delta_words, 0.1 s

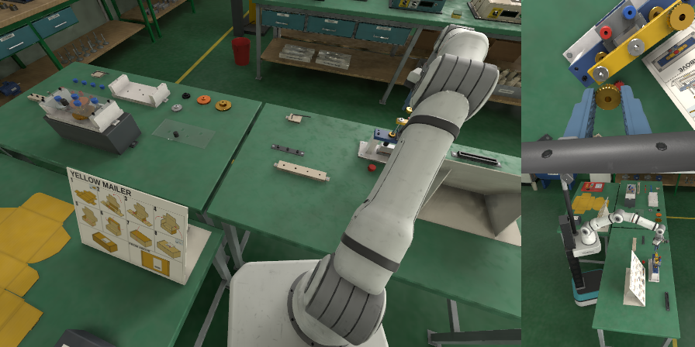R 525 508 659, 1 100 -1, 60 -1 -80, 26. Base. Head -2 53. Camera 764, 0 80 60, 100 0 0

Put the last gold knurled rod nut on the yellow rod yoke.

R down 23 away 10 ccw 4 close 26 B500500500 E501500
